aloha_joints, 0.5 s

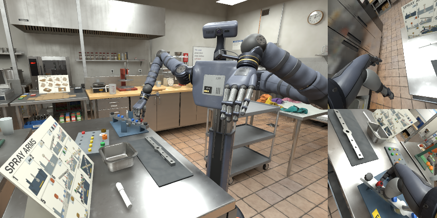R joints 45 126 -97 133 42 -5 39, 243 -457 1000, 0 0 -100, 99 11 0, 7, tips 15 31 124, 16 61 125, 6 45 63, -10 43 56, -22 42 51. L joints 81 49 -53 107 63 -97 47, 563 237 1246, 0 0 -100, -100 0 0, 96, tips 15 12 123, 21 -106 124, 4 -106 125, -13 -107 122, -28 -104 102. Torso joints 808. Base. Camera 1100 383 1392, -77 -58 -26, -60 80 1
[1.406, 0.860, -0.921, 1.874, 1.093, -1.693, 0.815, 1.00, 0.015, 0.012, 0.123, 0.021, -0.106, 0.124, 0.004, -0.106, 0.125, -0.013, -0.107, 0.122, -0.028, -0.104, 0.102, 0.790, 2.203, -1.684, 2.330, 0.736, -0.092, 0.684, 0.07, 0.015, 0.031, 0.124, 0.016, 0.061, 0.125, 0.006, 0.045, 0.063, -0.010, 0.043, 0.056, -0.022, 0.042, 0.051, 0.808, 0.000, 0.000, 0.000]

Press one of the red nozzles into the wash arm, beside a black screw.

[1.406, 0.860, -0.921, 1.873, 1.092, -1.693, 0.815, 1.00, 0.015, 0.012, 0.123, 0.021, -0.106, 0.124, 0.004, -0.106, 0.125, -0.013, -0.107, 0.122, -0.028, -0.104, 0.102, 0.854, 2.177, -1.747, 2.315, 0.708, -0.114, 0.680, 0.00, 0.018, 0.045, 0.120, 0.018, 0.047, 0.120, 0.006, 0.045, 0.063, -0.011, 0.042, 0.056, -0.021, 0.042, 0.051, 0.808, 0.000, 0.000, 0.000]
